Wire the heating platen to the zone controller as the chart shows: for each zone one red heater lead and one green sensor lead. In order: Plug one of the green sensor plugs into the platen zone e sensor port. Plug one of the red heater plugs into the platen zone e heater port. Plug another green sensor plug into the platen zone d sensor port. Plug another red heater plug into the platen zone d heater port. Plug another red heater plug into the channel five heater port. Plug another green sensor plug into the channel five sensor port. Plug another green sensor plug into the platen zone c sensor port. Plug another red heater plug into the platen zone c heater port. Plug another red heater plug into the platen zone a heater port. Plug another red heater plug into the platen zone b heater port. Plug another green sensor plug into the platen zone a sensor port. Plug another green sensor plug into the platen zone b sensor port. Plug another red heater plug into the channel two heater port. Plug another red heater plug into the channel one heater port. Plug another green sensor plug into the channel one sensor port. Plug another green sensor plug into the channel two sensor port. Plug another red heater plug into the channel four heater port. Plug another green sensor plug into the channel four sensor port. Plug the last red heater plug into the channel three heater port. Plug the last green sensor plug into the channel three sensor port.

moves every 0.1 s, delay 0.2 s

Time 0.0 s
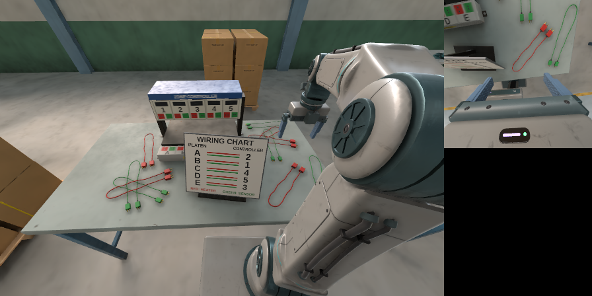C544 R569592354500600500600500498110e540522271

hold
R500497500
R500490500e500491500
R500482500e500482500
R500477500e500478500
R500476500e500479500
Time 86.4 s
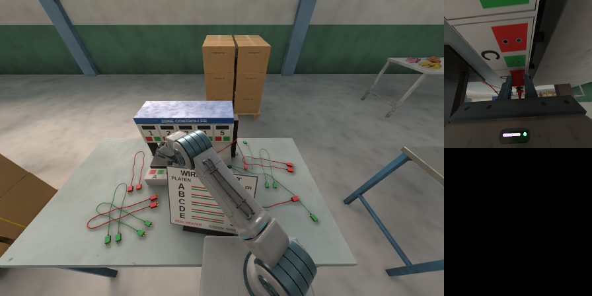C544 R471674378570572500500499600024e478580327

R502517500
R502517500
R502515499
R502517499
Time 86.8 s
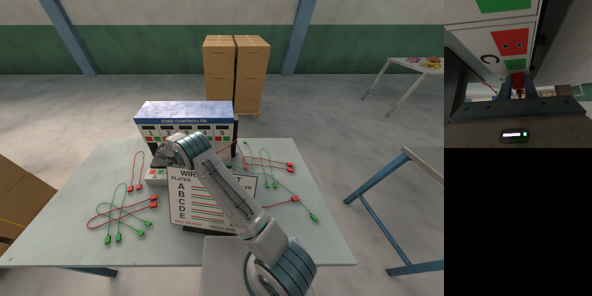C544 R471676378570571500500500600024e477581327

R499501502500500500500
hold
hold
hold
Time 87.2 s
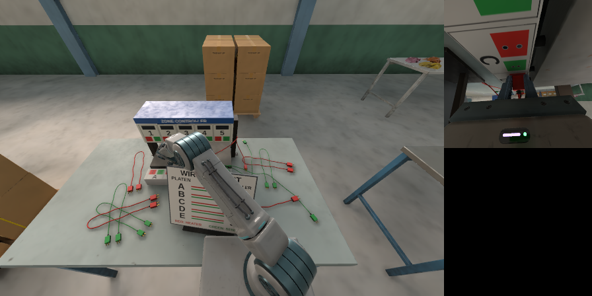C544 R471675377571570500501500600024e477581326

hold
hold
R500504502
R500506502
R500503502
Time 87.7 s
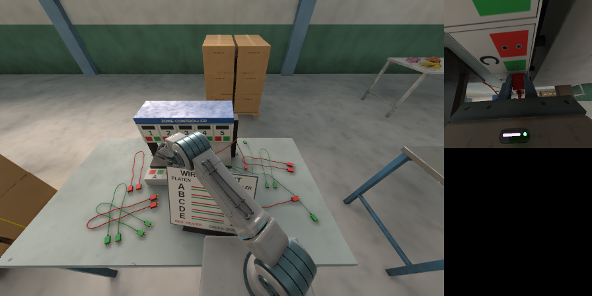C544 R471676378571571500501500600023e477582327

R499499501
hold
hold
R500500500500500500500
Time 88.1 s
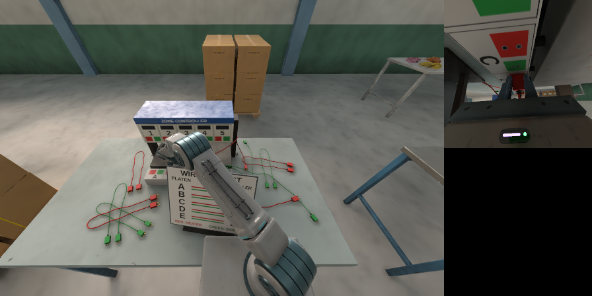C545 R471675377571571500501500600023e478581326

hold
hold
hold
R500500500500500500510
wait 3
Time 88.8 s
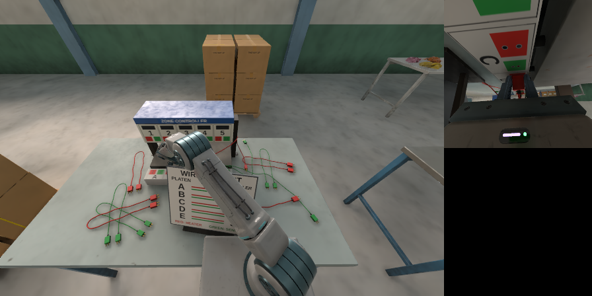C544 R471676377571571500501500600033e478581326

hold
R498496500
R495490501
R490481501
R486473500
R491467500497498501500
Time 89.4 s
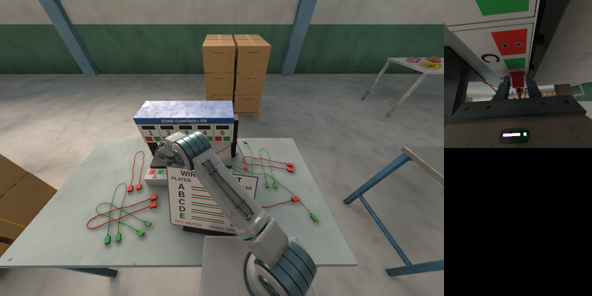C544 R469673378571571500501500600033e477580325

R502465500493495502500
R525468500486491505500
R546472500478486508500
R560478498475482511500
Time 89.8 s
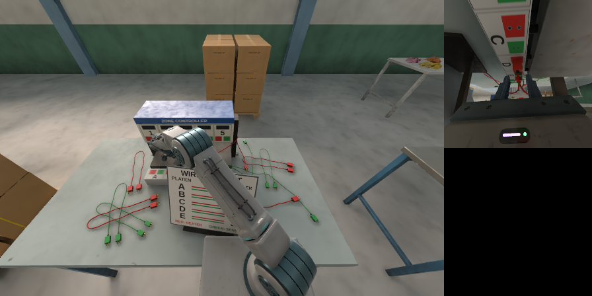C544 R468658377569573498495507600033e483570324

R564485496475480514503
R565493494477479516500
R566500494480479518500
R565505495483479519500
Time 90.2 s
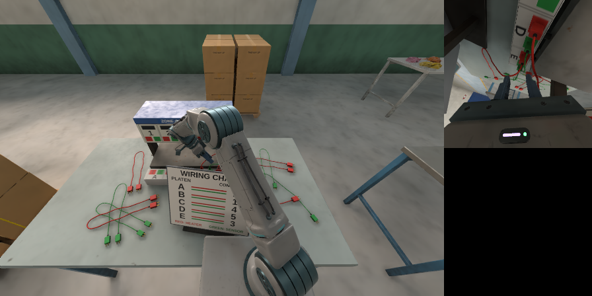C544 R494650376556582488464538585037e508552325

R564508496485478520500
R561511500487479521500
R556512505488480521500
R548516516487480521500
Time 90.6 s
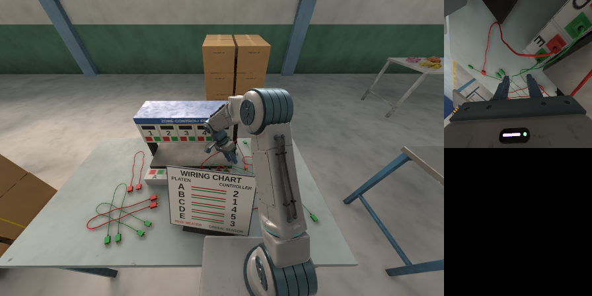C544 R525654374533592480425538554036e533544323

R539520526486481521500
R524527534486486521500
R509532537486491519500
R498532533488495516500
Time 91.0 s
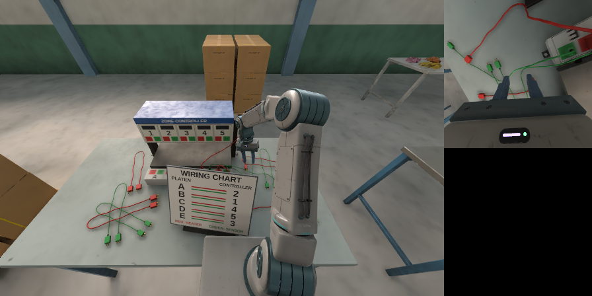C544 R541661382512594469406521528036e553557333

R493530527491498513500
R493523519494499509500
R494515512497499505500
R496507505499500502500
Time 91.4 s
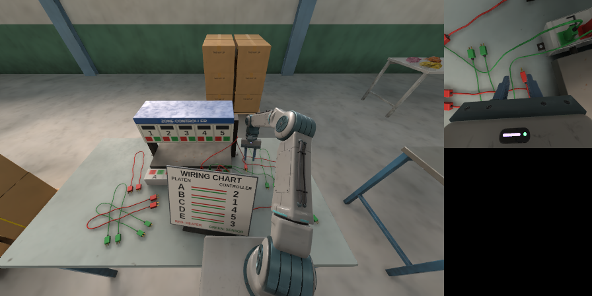C545 R541674395493589454402502520036e558581347

hold
R500500500
hold
hold
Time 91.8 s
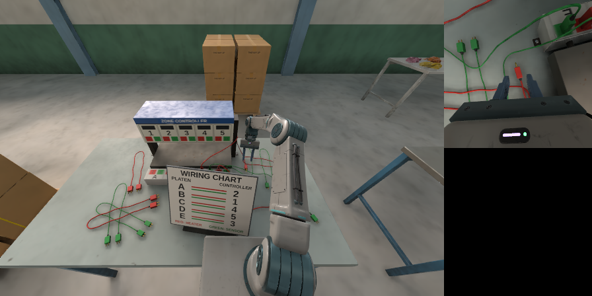C544 R540677397491588453402500519036e558585348

hold
R499504497
R498509494500501500500
R498515491500502500500
R497518489500502500500
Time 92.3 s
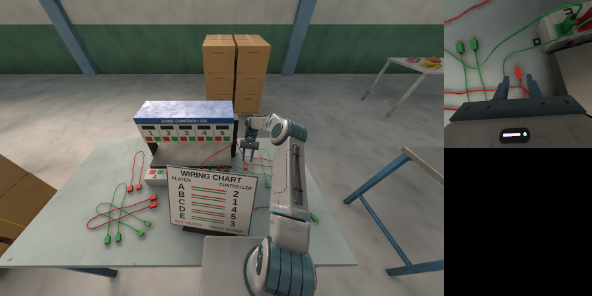C545 R539679396490588453402500520036e558585348

R498517492500502500500
R499513496
R500512498
R500511499
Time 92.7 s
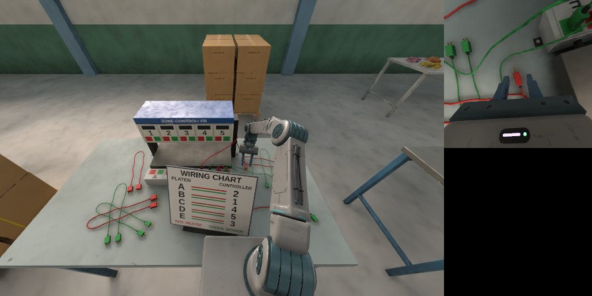C545 R538686393489588453402500522036e559586348

R500510500
R500509500
R500507500
R500504500
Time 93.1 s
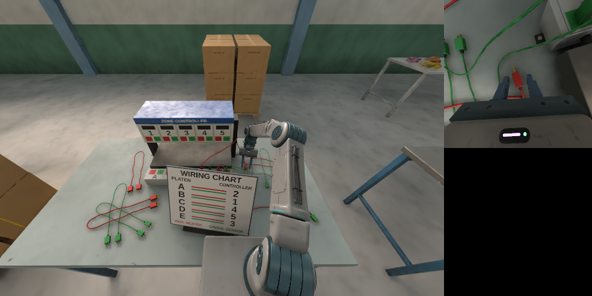C545 R538690393489588453402500522036e559589349

R500502500
hold
R500501500500500500463
hold
hold
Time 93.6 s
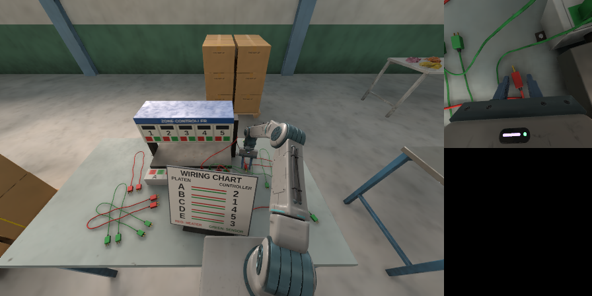C544 R538691393489588453402500522037e559590350

hold
R501499500
R502496501
R506492505
R512489511
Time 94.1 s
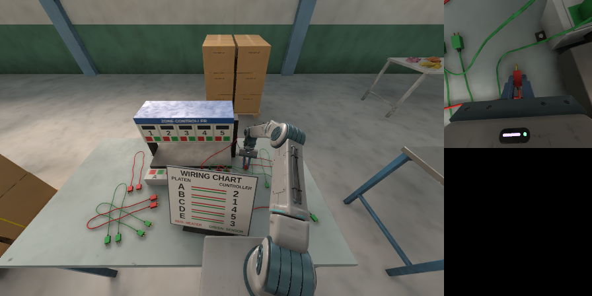C545 R538691393489588453402500522015e559590349

R518488516
R520487518
R518486515
R514483512
